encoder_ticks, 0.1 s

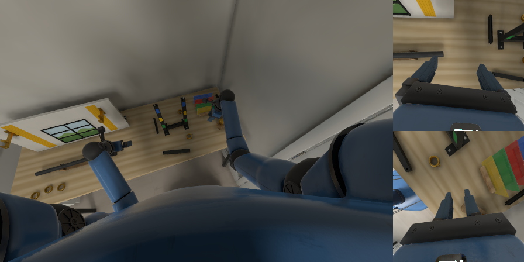R joints 3 19 83 16 -93 104, 584 -181 163, 15 27 -95, 96 -27 8, 30. L joints 27 -6 115 14 -83 152, 470 354 191, 50 -2 -87, -4 -100 0, 94. Torso joints 773. Base. Camera 94 -11 920, 47 -8 -88, -16 -99 0
2082,2262,2993,2230,984,3230,30,2356,1984,3359,2209,1101,3782,94,773,0,0,2048

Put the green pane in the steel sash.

2083,2263,2991,2231,986,3230,30,2355,1985,3358,2208,1102,3782,94,773,1,-1,2048
